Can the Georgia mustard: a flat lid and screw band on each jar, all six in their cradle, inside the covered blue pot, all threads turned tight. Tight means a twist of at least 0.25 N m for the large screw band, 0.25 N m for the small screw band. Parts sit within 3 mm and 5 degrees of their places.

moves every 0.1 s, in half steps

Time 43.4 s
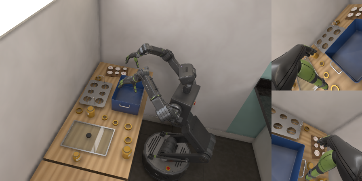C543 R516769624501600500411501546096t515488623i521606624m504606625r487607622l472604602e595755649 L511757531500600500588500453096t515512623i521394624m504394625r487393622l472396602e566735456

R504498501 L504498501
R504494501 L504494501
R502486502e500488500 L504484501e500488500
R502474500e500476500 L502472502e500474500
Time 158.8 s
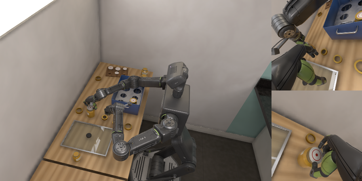C543 R437816530501600501411501546029t515517607i516578608m506544565r490542557l478541552e522769564 L483795494500600500554500416075t515498624i524409625m506408625r490459565l478461559e505752397

Rt499496502i500504506 L449490431
Rt498495504i499503504m500500502r500499501l500500501 L441488422
Rt499497503i499500500m500500503r500500502 L438486419
Ri499499499m500499505r500499504l501498503 L444492426
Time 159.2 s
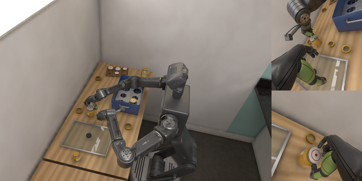C543 R437816529501600501411500546035t514512611i516581613m506544566r490542558l478541553e522769564 L471793478500600500554500416075t515498624i524409625m506408625r490459565l478461559e512750387

R502496502t501500500i500500499m500500506r500500504l501498503 L455496440
R502480502m500500505r500500504l500499502e498484498 L469508459
R505460503m500500504r500500503l500500502 L483516477
R512450500500498500500 L494512491
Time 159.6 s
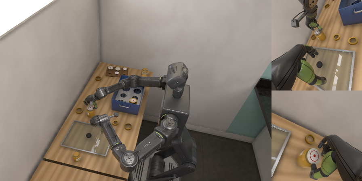C543 R437812529501600501411500546035t515512611i515581612m506543573r490541563l478539556e521766565 L463794468500600500554500416075t515498624i524409625m506408625r490459565l478461559e516751383

R522456496500492500500r500500502l500500502
R539474490500480500500r500500502
R554496485500466500500l500500502
R560510484498452500500r500499501
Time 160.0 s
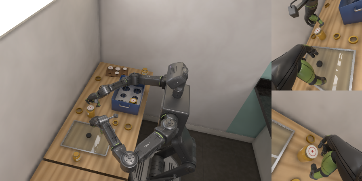C543 R444807527500600501405500533035t515512611i516581612m506543574r490541565l478539558e524766572 L463795467500600500554500416075t515498624i524409625m506408625r490459565l478461559e516751383

R556512484498442500500l501500501e531514559
R554512485500438500500e530508555
R552512483500436500500e528508547
R552512483500436498500e529508543
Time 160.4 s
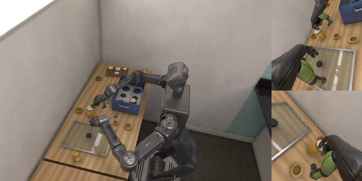C543 R456810523500600501401500488035t515512611i516581612m506543574r490540566l479539559e530769584 L463795467500600500554500416075t515498624i524409625m506408625r490459565l478461559e516751383

R552510485498438498500
R554510485498438500500
R554510485500438500500
R552510485500438500500
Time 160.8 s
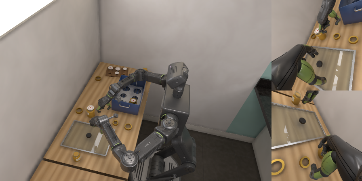C543 R467813520499600501416500445035t515512611i516581612m506543574r490540566l479539559e536770591 L463795467500600500554500416075t515498624i524409625m506408625r490459565l478461559e516751383

R552512485500438498500
R552512483500436498500
R552510483498436500500
R552510485498438500500
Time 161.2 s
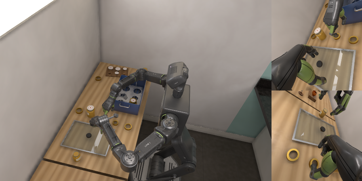C543 R477815516499600500450500414035t515512611i516581612m506543574r490540566l479539559e538772594 L463795467500600500554500416075t515498624i524409625m506408625r490459565l478461559e516751383

R554512485500438500500
R554512485500436500500
R554510483500436498500
R552510483500436498500e486504480
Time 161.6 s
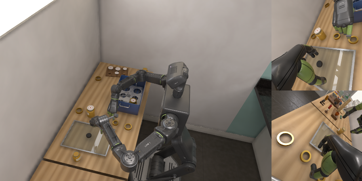C543 R489818512499600500493500400035t515512611i516581612m506543574r490540566l479539559e538774592 L463795467500600500554500416075t515498624i524409625m506408625r490459565l478461559e516751383

R552512485500438500500e483502479
R552512485500438500500
R552510485500438500500
R554510483500438500500
